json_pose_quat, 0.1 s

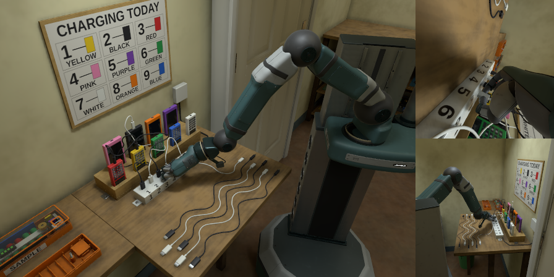R 266 -646 45, -32 -81 -49, 94 -35 -4, 3, tips 17 33 107, 18 59 109, 6 45 63. Base. Camera 1011 -328 749, -79 -18 -59, -22 98 0
{"arm": {"position": [0.266, -0.646, 0.045], "rotation": [0.274, 0.703, 0.502, -0.422], "gripper": 0.003, "thumb": [0.017, 0.033, 0.107], "index": [0.018, 0.059, 0.109], "middle": [0.006, 0.045, 0.063]}, "base": [0.000, 0.000, 0.000]}

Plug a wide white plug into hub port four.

{"arm": {"position": [0.263, -0.647, 0.043], "rotation": [0.271, 0.704, 0.504, -0.420], "gripper": 0.000, "thumb": [0.016, 0.033, 0.107], "index": [0.018, 0.058, 0.109], "middle": [0.006, 0.046, 0.063]}}
